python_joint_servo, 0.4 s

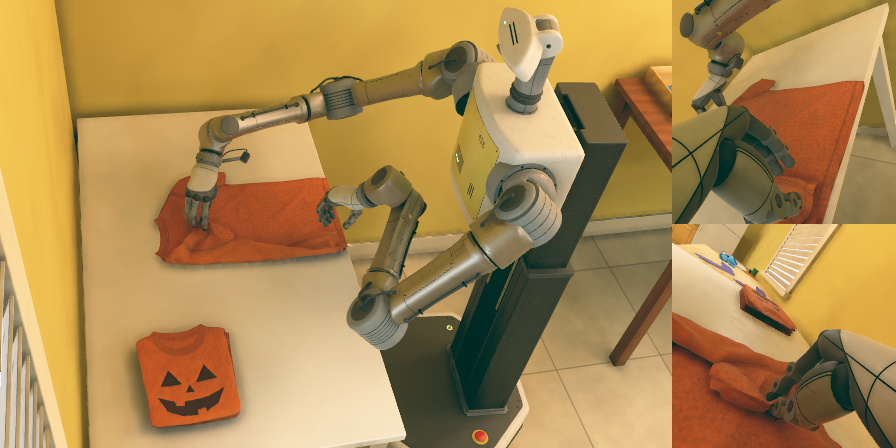R joints 38 34 -31 72 97 -56 -62, 711 -165 808, 12 36 -93, 30 87 38, 0, tips 18 46 135, 27 56 136, 3 51 135, -11 50 131. L joints 44 15 -89 126 5 -93 76, 367 -125 853, 2 -2 -100, -82 58 -3, 27, tips 15 -29 134, 25 -73 136, 6 -73 135, -12 -73 132. Torso joints 755. Base. Camera 754 1275 2365, -18 -66 -72, -98 14 12
right.servo_j([0.670, 0.599, -0.534, 1.256, 1.691, -0.979, -1.082])
right.gripper.move(0.000)
right.move_thumb(0.018, 0.046, 0.135)
right.move_index(0.027, 0.056, 0.136)
right.move_middle(0.003, 0.051, 0.135)
right.move_ring(-0.011, 0.050, 0.131)
left.servo_j([0.773, 0.268, -1.561, 2.199, 0.085, -1.615, 1.320])
left.gripper.move(0.027)
left.move_thumb(0.015, -0.029, 0.134)
left.move_index(0.025, -0.073, 0.136)
left.move_middle(0.006, -0.073, 0.135)
left.move_ring(-0.012, -0.073, 0.132)
torso.move(0.755)
base.move(0.000, 0.000, 0.000)

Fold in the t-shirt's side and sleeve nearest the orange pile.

right.servo_j([0.672, 0.598, -0.535, 1.256, 1.689, -0.979, -1.079])
right.move_thumb(0.023, 0.083, 0.115)
right.move_index(0.019, 0.031, 0.124)
right.move_middle(0.006, 0.041, 0.129)
right.move_ring(-0.011, 0.051, 0.132)
left.servo_j([0.774, 0.268, -1.560, 2.196, 0.085, -1.610, 1.319])
left.move_thumb(0.014, -0.029, 0.134)
left.move_middle(0.007, -0.073, 0.136)
